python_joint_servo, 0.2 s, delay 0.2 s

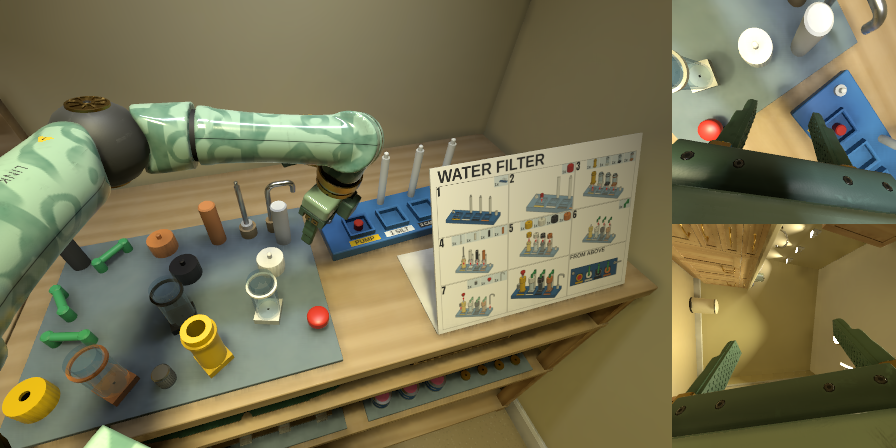R joints 5 21 -120 33 -64 109 -150, -191 -203 744, -79 54 29, 0 -47 88, 110. L joints 90 29 -96 89 111 -116 -2, 519 196 995, 9 30 -95, 98 -22 2, 62. Torso joints 386. Base. Camera 127 27 1425, 67 23 -71, 33 -94 0
right.servo_j([0.091, 0.370, -2.092, 0.579, -1.117, 1.899, -2.617])
right.gripper.move(0.110)
left.servo_j([1.563, 0.506, -1.670, 1.560, 1.939, -2.031, -0.038])
left.gripper.move(0.062)
torso.move(0.386)
base.move(0.000, 0.000, 0.000)

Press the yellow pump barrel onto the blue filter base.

right.servo_j([0.091, 0.370, -2.091, 0.581, -1.116, 1.897, -2.616])
left.servo_j([1.779, 0.687, -1.894, 1.893, 2.277, -2.054, 0.714])
